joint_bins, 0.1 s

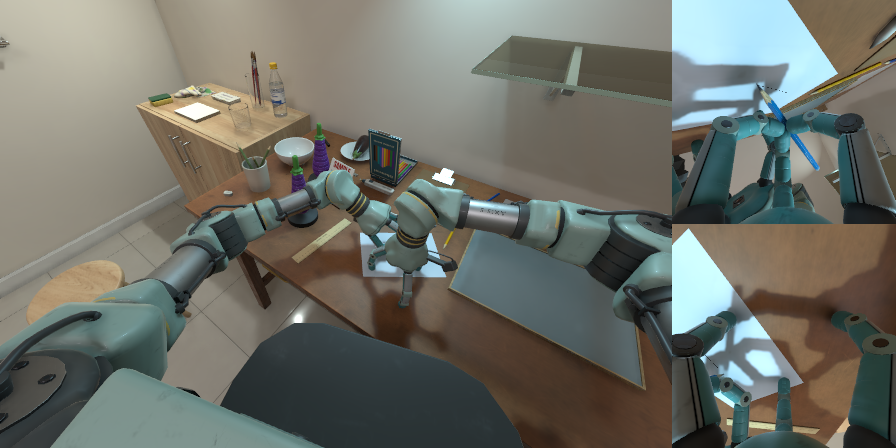R joints 84 17 -97 99 -127 98 96, 462 -22 14, 0 0 -100, -73 69 1, 116, tips 0 -66 147, 57 33 146, -57 33 146. L joints 59 25 -64 78 -95 68 15, 557 -25 41, -1 -82 -57, 100 -1 0, 2, tips 0 12 132, 5 -5 132, -5 -5 132. Torso joints 260. Base. Head 17 46. Camera 101 24 547, 66 21 -72, 29 -96 0

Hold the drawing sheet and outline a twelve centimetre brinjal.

128 128 128 128 128 128 128 204 128 128 128 128 128 128 128 128 128 129 127 128 126 129 129 126 6 128 128 128 128 128 128 128 128 128 128 128 128 128 128 128
